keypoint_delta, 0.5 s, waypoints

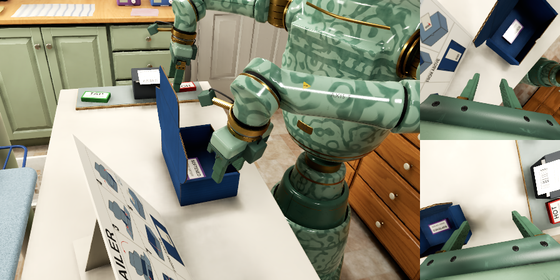R -82 441 943, -19 98 -3, -19 -1 98, 93. L 59 427 519, -15 96 24, 74 -5 67, 46. Base. Camera 606, 3 57 82, 100 -6 0

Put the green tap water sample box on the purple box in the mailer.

R390510572483499507504499501 L500500500 B500500500
